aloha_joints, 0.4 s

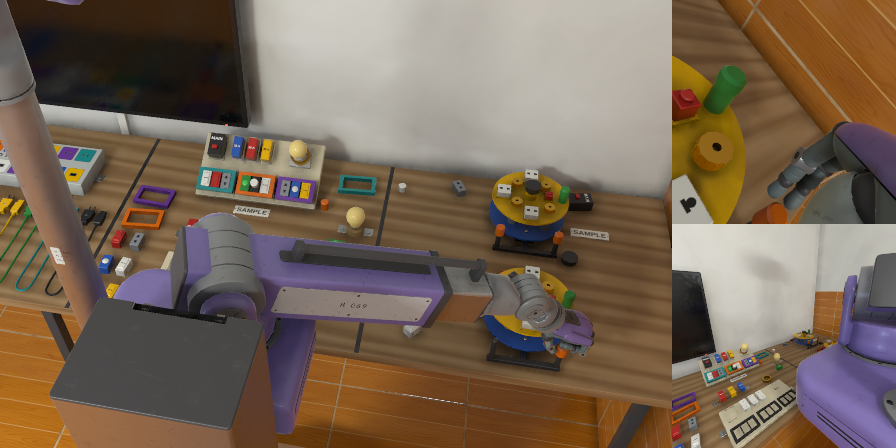R joints 68 70 67 -4 -31 3, 293 -586 81, -1 -4 -100, 35 -94 3, 25, tips 14 27 122, 24 67 122, 6 68 122, -9 30 73, -18 31 64. Torso joints 702. Base. Camera -623 -305 1312, 68 13 -72, 19 -98 0
[1.190, 1.228, 0.067, -0.062, -0.550, 0.060, 0.27, 0.014, 0.027, 0.122, 0.024, 0.067, 0.122, 0.006, 0.068, 0.122, -0.009, 0.030, 0.073, -0.018, 0.031, 0.064, 0.702, 0.000, 0.000, 0.000]

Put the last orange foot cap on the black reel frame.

[1.165, 1.297, 0.051, -0.055, -0.619, 0.051, 0.35, 0.014, 0.023, 0.122, 0.024, 0.071, 0.122, 0.006, 0.072, 0.122, -0.009, 0.031, 0.077, -0.018, 0.032, 0.070, 0.702, 0.000, 0.000, 0.000]
